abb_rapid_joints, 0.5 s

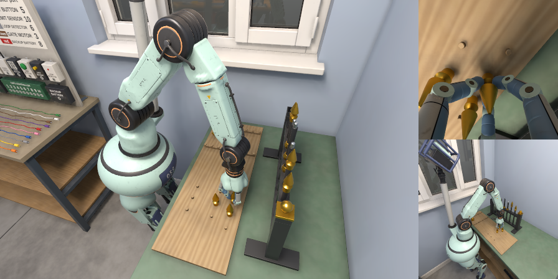R joints 10 31 124 4 19 -15, 382 -67 46, 0 0 -100, 100 4 0, 15, tips 0 -16 147, 14 8 147, -14 8 147. Torso joints 304. Base. Camera 488 -555 787, -27 70 -67, 95 32 -5
MoveAbsJ [9.6,30.7,124.2,3.6,19.3,-15.1], vmax, fine, tool0;
g_MoveTo 15.2;
Set_thumb [0.0,-15.7,146.5];
Set_index [13.6,7.5,147.3];
Set_middle [-13.5,7.9,147.0];
Set_torso [303.7];
Set_base [0.0,0.0,0.0];

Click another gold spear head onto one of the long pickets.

MoveAbsJ [9.6,30.8,124.2,3.7,19.4,-15.1], vmax, fine, tool0;
g_MoveTo 0.3;
Set_thumb [0.0,-2.7,140.5];
Set_index [-0.4,-0.5,138.3];
Set_middle [3.5,-2.1,138.0];
Set_base [-0.1,-0.2,0.0];
